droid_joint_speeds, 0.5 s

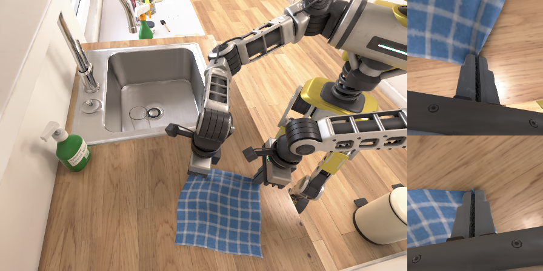R joints 64 36 -55 71 -126 100 90, 559 -306 929, 7 -16 -98, -91 -42 0, 3. L joints 99 -15 -119 56 -64 60 -1, 482 -141 929, 7 -16 -99, -91 -42 0, 3. Torso joints 439. Camera 802 -157 1471, -53 -28 -80, -53 85 5

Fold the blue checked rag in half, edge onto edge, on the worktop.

[-0.26, 0.50, 0.14, 0.77, 0.20, 0.12, 0.23, 0.95, 0.26, -0.03, 0.01, 0.60, -0.10, -0.22, 0.58, 0.95, 0.001]
